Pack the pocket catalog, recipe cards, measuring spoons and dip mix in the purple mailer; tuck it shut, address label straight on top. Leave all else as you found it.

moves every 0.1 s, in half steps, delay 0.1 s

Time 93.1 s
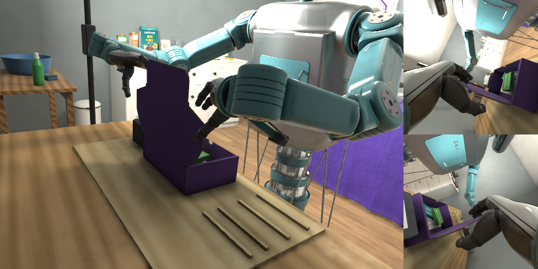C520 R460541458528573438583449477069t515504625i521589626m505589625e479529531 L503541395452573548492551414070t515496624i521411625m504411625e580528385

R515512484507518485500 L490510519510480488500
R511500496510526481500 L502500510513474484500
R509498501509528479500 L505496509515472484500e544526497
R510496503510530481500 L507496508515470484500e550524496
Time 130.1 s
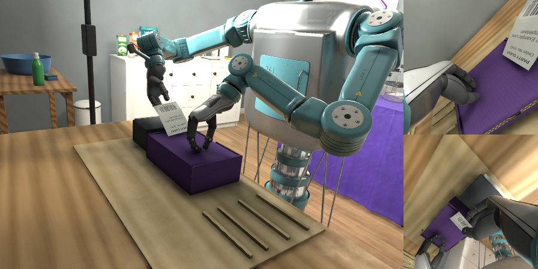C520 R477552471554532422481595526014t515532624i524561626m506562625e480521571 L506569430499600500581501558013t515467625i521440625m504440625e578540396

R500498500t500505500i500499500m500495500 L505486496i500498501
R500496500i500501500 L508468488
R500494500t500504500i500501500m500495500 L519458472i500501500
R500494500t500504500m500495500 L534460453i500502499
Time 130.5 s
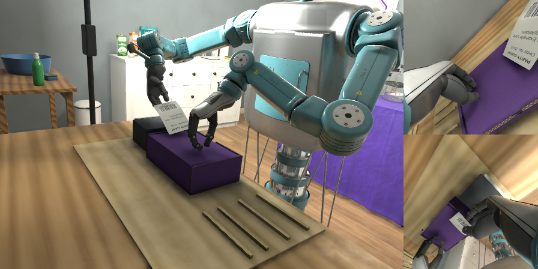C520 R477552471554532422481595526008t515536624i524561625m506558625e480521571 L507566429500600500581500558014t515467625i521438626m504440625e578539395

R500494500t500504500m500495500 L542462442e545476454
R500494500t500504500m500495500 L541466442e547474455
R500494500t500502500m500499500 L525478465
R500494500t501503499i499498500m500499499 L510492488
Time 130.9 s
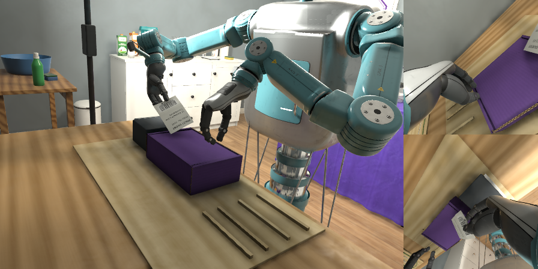C520 R477551471554532422481595526001t515540624i524561625m506552626e480521571 L515558418500600500581500558013t515467625i521440625m504440625e586535386

Rt501507497i499496499m500498498
Rm500497498
Rt500505498m500496498
Rt500505498
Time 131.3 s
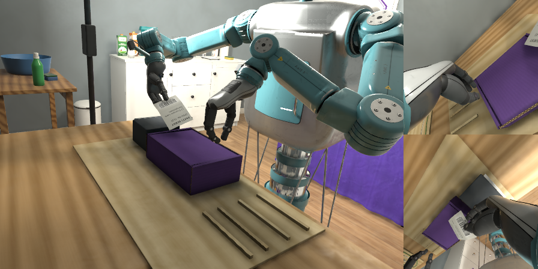C520 R477550471554532422481595526000t516542624i523559625m507552625e480520571 L516557416500600500581500558013t515467625i521440625m504440625e588534385

R502502495498500501500m499495498
R520508473493496509500
R539514449485492516500
R547516436480492520500m500497498
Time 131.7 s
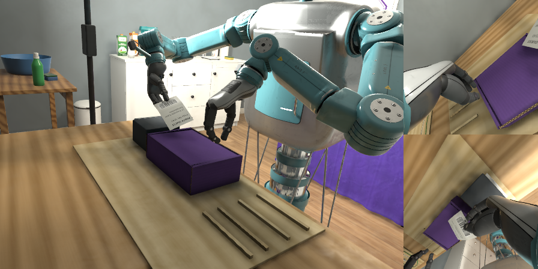C520 R478550469554532422478595523000t516542623i523559625m506551625e480521570 L516557416500600500581500558013t515467625i521440625m504440625e588534385

R547516436480492520500i500498500
R547516436480490520500t500507498i500497499m500496498
R545518438482492520500t499506499m499496499 L497502503
R537520450485494516500t499506498 L483510523
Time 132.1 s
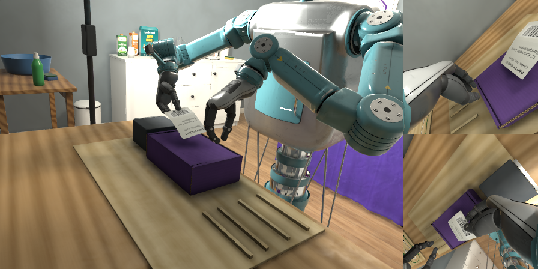C520 R488554456555528421463593508000t516542623i524558625m507551625e481528563 L516557416500600500581500558013t515467625i521440625m504440625e588534385

R527522464488496513500t499508498m499495498 L467518544
R515528482t500506498i500499500m500496498 L459522556
R504528494 L461524555
R499520498500500500500 L474524539
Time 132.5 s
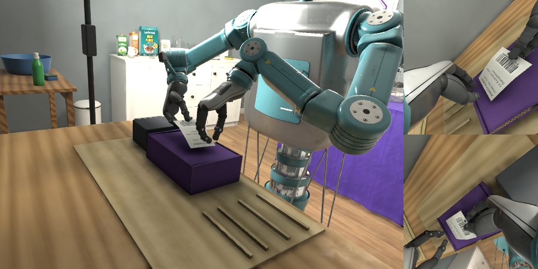C520 R494559447555527421455589498000t515542624i524558625m506551625e483534558 L510560424501600500581500558013t515467625i521440625m504440625e580537391

Rt499505498 L486526520
R501500497 L495528508
R503500497 L499528503
Re496494500 L500528500
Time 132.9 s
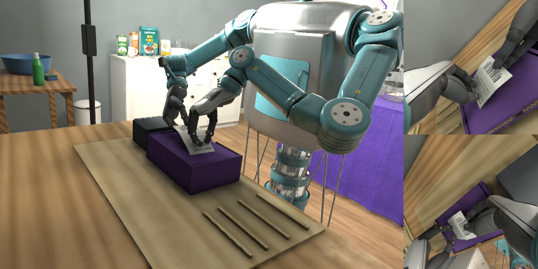C520 R494561447555527421455589498000t515542624i524558625m507551625e484535558 L506565429500600500581500559013t515467625i521440625m504440625e577539395

L500526500
L502516499
hold
hold
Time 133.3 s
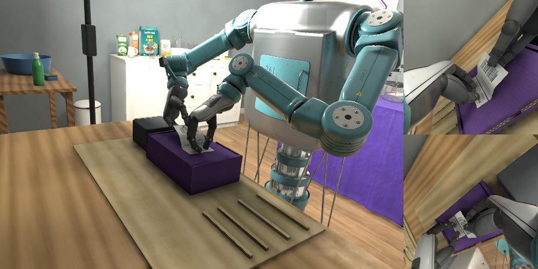C520 R495561447555527421454589498000t515542624i524558625m507551625e483534558 L506569429499600500581501558012t515467625i521440625m504440625e578541396

Rt499503499i500499500m500498499 Lt501499500
Rt501500500i500501500m500500501
Rt500499500m500501500
Rt500498500i500502500m500502500 Lt501499499i500499501
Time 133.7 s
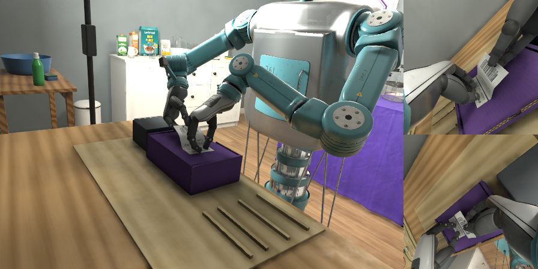C520 R495561447555527421454589498000t516541624i524559625m507551626e483535558 L506569429499600500581501558012t515467625i521440625m504440625e579541396

Rt499498500i500502500m500503500
Rt499497500i500503500m500504500
Rt500493500i500505500m500510500 Lt500501500i500498501
Rt500494500i500505500m500511500
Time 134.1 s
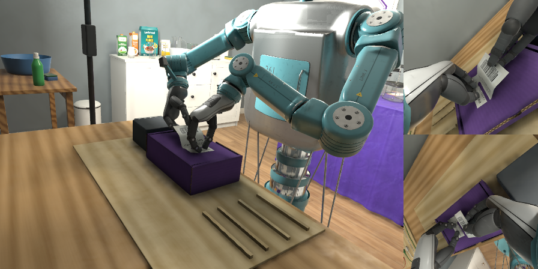C520 R495561447555527421454589498003t515539624i524562625m507554625e483534558 L506569429499600500581501558011t516466624i521441625m504440625e579541396

Rm500510500 Li500497501
Rt500498500i500503500m500503500
Rm500498500
Ri500502501
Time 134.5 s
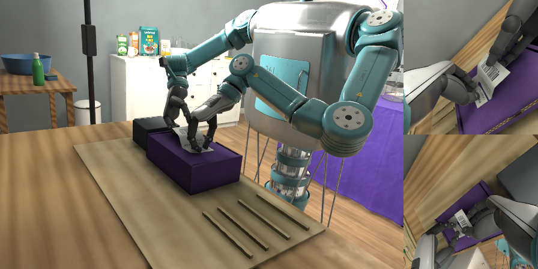C520 R495561447555527421455589498017t515533624i524566625m507565625e483534558 L506569429499600500581501558011t515467624i521441625m504440625e579541396

R496500501i500502501 Li501496500
R492500507m500499500
R490500512 L502512499
R490500514 Li500497501
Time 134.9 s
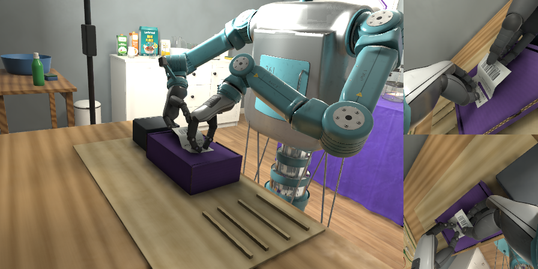C520 R494561448555527421454589498017t515533624i524567626m506562625e483534558 L506569429499600500581501558012t515467624i521440625m504440625e579541396

R488500515 Lt500496499i500501500m500501500
R490500512i500497500 Lt500492498i499504499m500502499
R491500510i500496499 Lt501490497i499506498m500503499
Ri500495499
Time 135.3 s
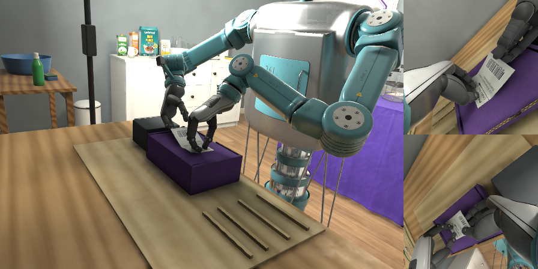C520 R492561451555527421454589498017t515533624i524568626m506562625e483533561 L506569429499600500581501558007t515463623i521441624m504441624e579541396

Ri500495500 Lt499507502i501497502m500498501
Ri500497500 Lt499509503m500496502
Li501493503m500495502
R494500507 L501502502t500505502i501492503m500496502e496494495
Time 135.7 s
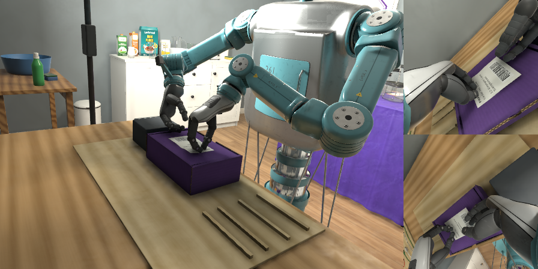C520 R491561451555527421454589498014t515533624i524562625m506562625e483533562 L506569429499600500581501558005t515462623i521444624m504442624e579541396

R483498523 L497488503t499505502m499496502
R471492538 L487480517t500503501i500492502
R465484549 L471478538t500500499i500498500m500501500
R463474556 L468490546t500499499i500502499
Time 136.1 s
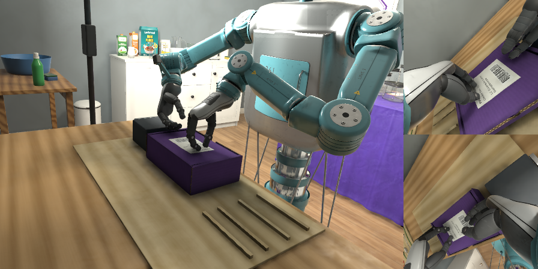C520 R488560456555527421454589498013t515533624i524561625m506562625e483531566 L505567431500600500581500558016t515468625i522436627m504438626e576540396

R460462559 L478510532i500504499m500502499
R460454559 L488522515m500501499
R459450558 L498522505
R467460544 L499514503
